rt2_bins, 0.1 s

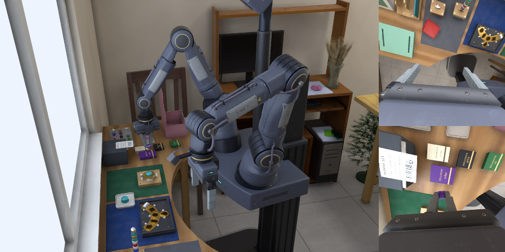R 375 -297 91, 0 -1 -100, -99 -11 0, 17. L 376 373 287, 0 0 -100, 0 -100 0, 110. Base. Camera 705 1190 972, -30 -83 -47, -93 36 -3

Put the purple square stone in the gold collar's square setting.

0 132 147 129 128 128 130 254 128 128 128 128 128 128 0 128 128 128
